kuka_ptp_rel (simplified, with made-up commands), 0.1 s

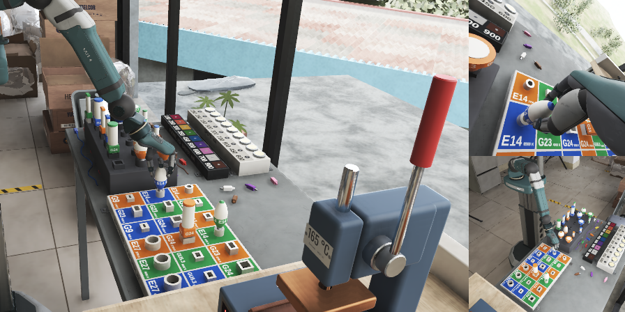R joints -64 69 82 -9 0, 333 588 112, 1 1 -100, 44 90 1, 17, tips 13 23 125, 16 66 125, 7 45 69. Torso joints 937. Base. Camera 1547 176 787, -80 43 -42, 43 90 10

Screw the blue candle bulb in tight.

GRIP(2.9)
SET_thumb({thumb_x -3.4, thumb_y -16.4, thumb_z 3.8})
SET_index({index_x -1.8, index_y 15.8, index_z 3.7})
